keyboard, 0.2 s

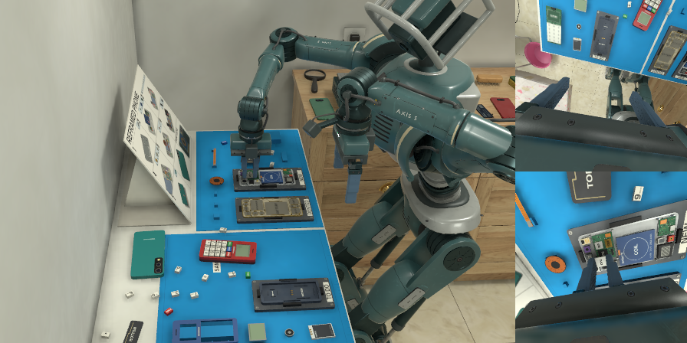R 6 995 1420, 0 100 0, 100 0 8, 19. L 197 712 1001, 0 100 0, -8 0 100, 110. Base. Camera 1032, 2 57 82, 100 -3 0

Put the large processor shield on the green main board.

R> d3 w5 x3
